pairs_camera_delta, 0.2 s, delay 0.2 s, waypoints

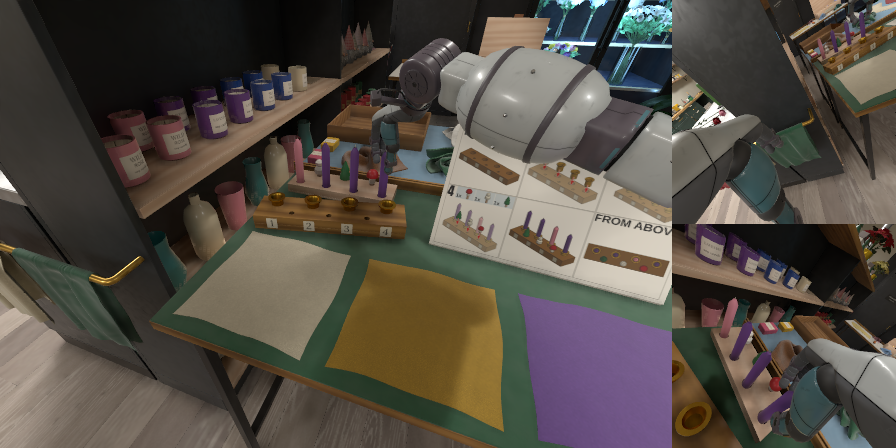R 120 -156 741, 1 79 61, -23 -59 77, 40, tips 22 28 153, 30 89 155, 6 89 154. L -582 121 325, 0 80 60, -7 60 -80, 119, tips 21 13 152, 30 -130 154, 6 -130 154. Base. Head 4 37. Camera 447, 0 -80 -60

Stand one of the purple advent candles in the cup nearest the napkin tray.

R: position x=+0 y=+3 z=+2 rotation rx=-0.1 ry=-0.7 rz=+0.1 thumb thumb_x=+0 thumb_y=-1 thumb_z=+0 index index_x=+0 index_y=+0 index_z=+0 middle middle_x=+0 middle_y=+0 middle_z=+0 | L: position x=+0 y=+1 z=+0 | base forward=+0 left=+0 turn_left=+0.0 | head pan=+0.1 tilt=+0.0
